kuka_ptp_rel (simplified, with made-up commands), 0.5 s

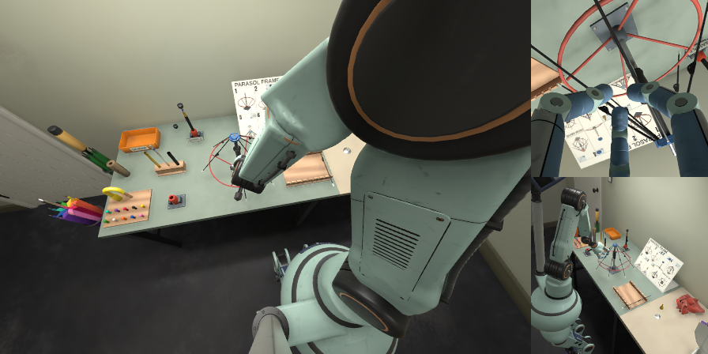R joints -38 15 139 -116 26 116, 377 210 213, 59 5 -81, 67 52 52, 18, tips 0 -17 147, 15 8 147, -15 9 146. Torso joints 283. Base. Camera 34 199 774, 45 -8 -89, -18 -98 0

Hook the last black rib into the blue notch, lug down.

PTP_REL {A1 13.41, A2 2.63, A3 -6.49, A4 38.30, A5 -0.37, A6 -48.06}
GRIP(18.5)
